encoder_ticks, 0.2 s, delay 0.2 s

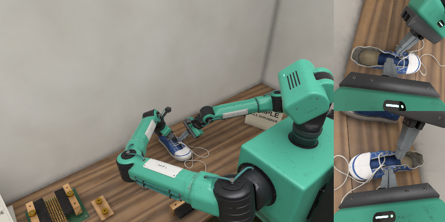R joints 67 33 -86 92 -117 43 -33, 674 -38 74, 39 50 -77, 90 -1 44, 1. L joints 75 21 -88 67 -76 60 -53, 706 11 97, -1 -54 -84, -100 2 0, 0. Torso joints 640. Base. Camera -200 650 1073, 67 -46 -59, -58 -81 -3
2809,2420,1070,3094,720,2538,1668,1,2906,2287,1045,2812,1185,2726,1444,0,640,0,0,2048

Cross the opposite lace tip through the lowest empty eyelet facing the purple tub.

2809,2420,1070,3094,720,2539,1668,0,2955,2203,960,2749,1109,2796,1526,0,640,0,0,2048
